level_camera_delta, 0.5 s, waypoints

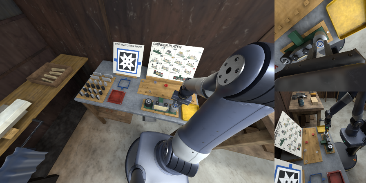R 284 597 314, 0 100 0, 88 0 -47, 26. Base. Camera 703, 0 81 59, 100 0 0

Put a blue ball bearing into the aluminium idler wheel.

R500519500500500500496 B500500500
